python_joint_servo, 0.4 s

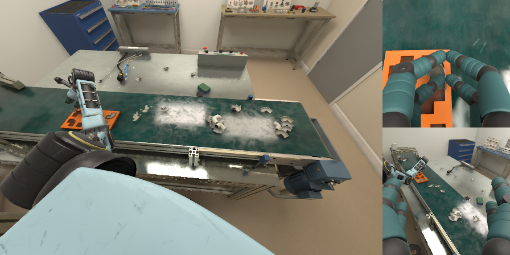R joints 53 54 9 109 -49 86 -111, 367 -213 533, 17 97 -16, 98 -16 9, 112, tips 19 -66 131, 19 66 131, -19 66 131, -19 -66 131. L joints 15 39 50 68 -25 -81 145, 242 820 78, -28 65 -71, 92 39 0, 0, tips 19 6 130, 19 -7 130, -19 -8 131, -19 6 131. Torso joints 770. Base. Head 30 55. Camera 115 37 559, 50 29 -82, 50 -87 0
right.servo_j([0.934, 0.938, 0.150, 1.899, -0.852, 1.495, -1.946])
right.gripper.move(0.112)
right.move_thumb(0.019, -0.066, 0.131)
right.move_index(0.019, 0.066, 0.131)
right.move_middle(-0.019, 0.066, 0.131)
right.move_ring(-0.019, -0.066, 0.131)
left.servo_j([0.259, 0.683, 0.870, 1.179, -0.439, -1.415, 2.524])
left.gripper.move(0.000)
left.move_thumb(0.019, 0.006, 0.130)
left.move_index(0.019, -0.007, 0.130)
left.move_middle(-0.019, -0.008, 0.131)
left.move_ring(-0.019, 0.006, 0.131)
torso.move(0.770)
base.move(0.000, 0.000, 0.000)
head.move(0.523, 0.960)

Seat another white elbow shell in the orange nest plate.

right.servo_j([0.935, 0.938, 0.149, 1.898, -0.852, 1.495, -1.946])
left.servo_j([0.274, 0.732, 0.889, 1.074, -0.448, -1.357, 2.549])
left.move_thumb(0.019, 0.004, 0.130)
left.move_index(0.019, -0.004, 0.129)
left.move_middle(-0.019, -0.004, 0.129)
left.move_ring(-0.019, 0.003, 0.129)
head.move(0.525, 0.959)
